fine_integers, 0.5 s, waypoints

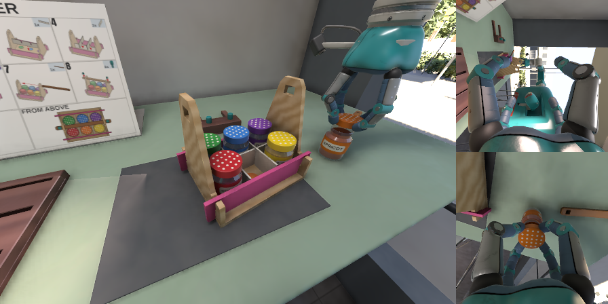R 299 -332 66, -4 1 -100, -40 -92 1, 36, tips 0 -24 122, 23 0 122, 0 25 122, -25 0 123. L 388 290 214, 17 -98 -1, 70 12 70, 91, tips 0 52 123, 52 0 123, 0 -52 123, -53 0 123. Base. Head -24 38. Camera 156 -35 185, 72 -32 -62, -40 -92 0
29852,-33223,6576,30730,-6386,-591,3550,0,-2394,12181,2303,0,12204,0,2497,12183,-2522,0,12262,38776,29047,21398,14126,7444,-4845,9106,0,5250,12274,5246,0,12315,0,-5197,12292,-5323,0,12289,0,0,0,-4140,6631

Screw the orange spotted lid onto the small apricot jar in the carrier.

30048,-33293,4266,30259,-8318,-781,2086,0,771,10111,-1864,0,8838,-200,-1803,8883,1875,0,8664,38754,29042,21407,14126,7444,-4847,9152,0,5309,12288,5232,0,12316,0,-5162,12306,-5291,0,12291,1,0,-1,-4147,6630
